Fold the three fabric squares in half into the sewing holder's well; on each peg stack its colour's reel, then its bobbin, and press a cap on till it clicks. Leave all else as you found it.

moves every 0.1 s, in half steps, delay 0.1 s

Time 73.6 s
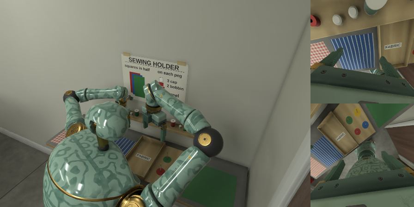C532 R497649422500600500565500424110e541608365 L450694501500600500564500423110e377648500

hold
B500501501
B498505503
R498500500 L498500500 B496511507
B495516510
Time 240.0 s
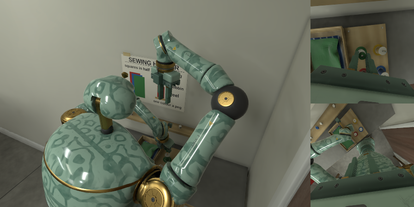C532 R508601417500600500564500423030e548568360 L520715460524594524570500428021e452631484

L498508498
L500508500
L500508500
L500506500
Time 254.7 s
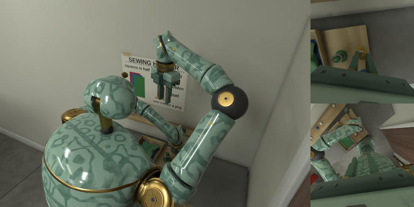C532 R508601417500600500564500423030e548568360 L539716451525594522567500426019e466639474

L500508498
hold
L500502498
hold
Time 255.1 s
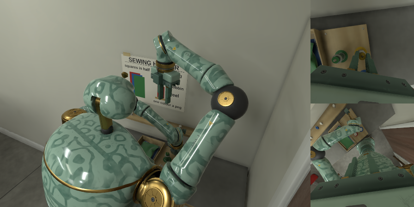C532 R508601417500600500564500423030e548568360 L538718451525594523567500426019e466640474

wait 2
L500502498
L500504498
L500508498
L500510498
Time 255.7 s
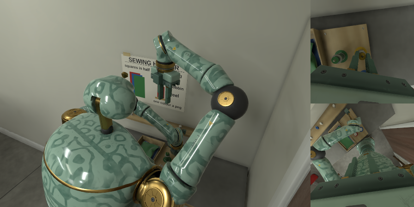C532 R508601417500600500564500423030e548568360 L538718451525594523567500426019e466640474

L500510498
L500510498
L500508498
L500506498
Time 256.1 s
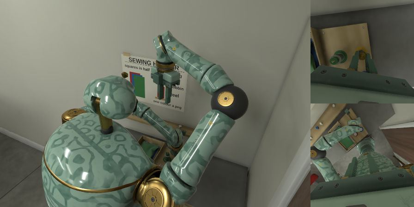C532 R508601417500600500564500423030e548568360 L538721451525594522567500426019e467642473

L500506500
hold
hold
L498502498500500500515
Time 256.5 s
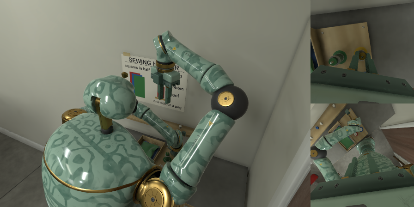C532 R508601417500600500564500423030e548568360 L538722451525594522567499426019e466643473

hold
L500500500
hold
hold
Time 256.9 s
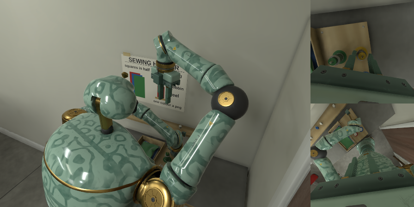C532 R508601417500600500564500423030e548568360 L538722451525594522567499426034e466643473

hold
L500492500
L500482500
L500472500
L498466498
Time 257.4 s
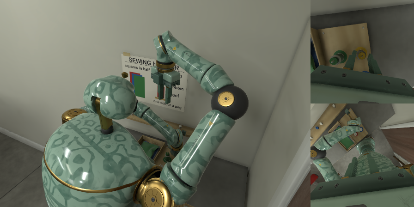C532 R508601417500600500564500423030e548568360 L539720451525594522567499426034e466642474

L499456496
L496448497
L487446504500498500500
L475450514
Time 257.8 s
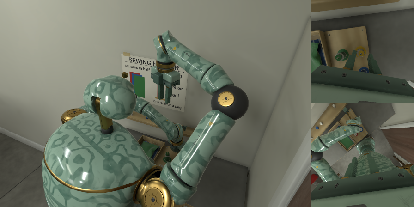C532 R508601417500600500564500423030e548568360 L538710450525594522567499426034e466636475

L459456528500496500500e465458529
L443460537500492500500
L429464547500490502500
L420466553500490502500
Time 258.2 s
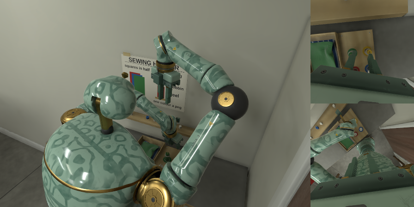C532 R508601417500600500564500423030e548568360 L528701457525594523570499429034e458628481

L415470557502490500500
L411474558502488502500
L413478556500488502500
L420480553500490502500
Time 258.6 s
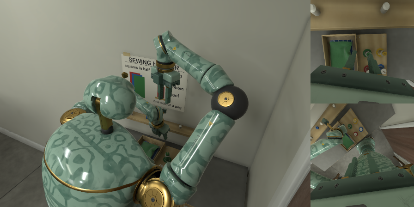C532 R508601417500600500564500423030e548568360 L510694469523594526576500435034e440622489

L425482550500492502500
L427482549500492502500
L427482549500492502500
L427482550500492500500
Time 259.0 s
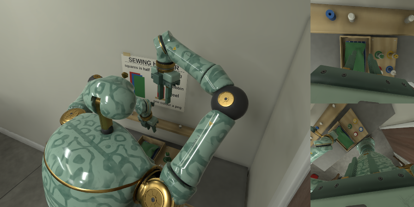C532 R508601417500600500564500423030e548568360 L494690480521594527579500439034e420620492

L427484550500490500500
L427486550502490502500
L427486550502492502500
L426486552500492502500
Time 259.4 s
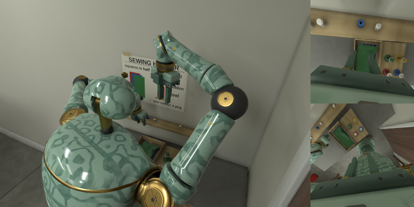C532 R508601417500600500564500423030e548568360 L479687491519594528583500444034e401621491

L426486552500492500500
L428488553500492500500
L432490553500494502500
L436492554500494502500
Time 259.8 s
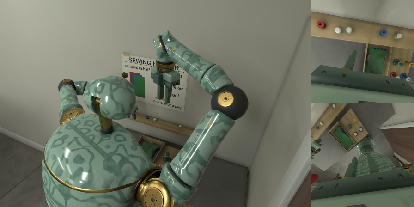C532 R507601417500600500564500423030e548568360 L465685502518594529586499448034e383623485

L438494554500492500500
L440496557502492500500
L446498558502494500500
L452504559500494502500
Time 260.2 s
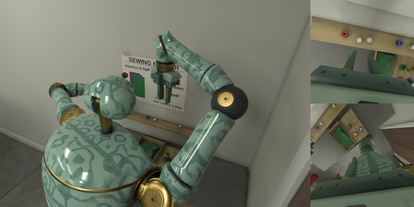C532 R507601417500600500564500423030e548568360 L451683515516594530588500453034e373626479

L462510558
L475514555502496500500
L482514544
L488512534
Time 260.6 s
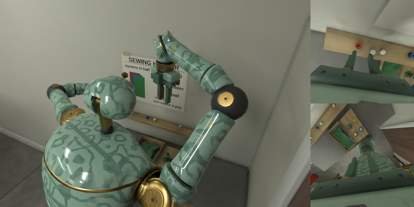C532 R508601417500600500564500423030e548568360 L444686528515594530590500456034e370627478

L492508525500498500500
L493506517
L496502510
hold
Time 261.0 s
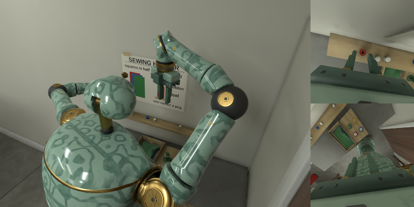C532 R508601417500600500564500423030e548568360 L442688533515594530590500457034e372627478

hold
L500502500
L502504502
L504510503
L503514505
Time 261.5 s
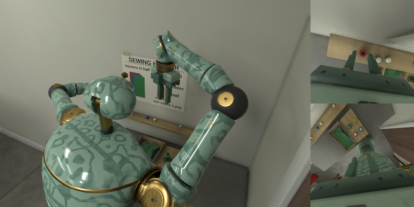C532 R508601417500600500564500423030e548568360 L442688533515594530590500457034e372627479

L501514504e507494507
L501514504
L502510502
L500510502
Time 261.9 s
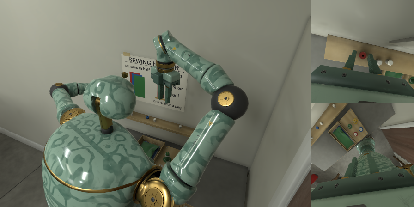C532 R508601417500600500564500423030e548568360 L443691534515594531590500457034e374626480

hold
L500500500
hold
hold
L500500500500500500496
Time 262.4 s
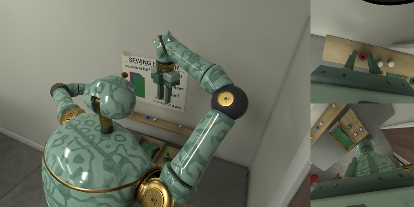C532 R508601417500600500564500423030e548568360 L443693535515594530590500457034e374627480

hold
hold
L500498498500500500496
hold
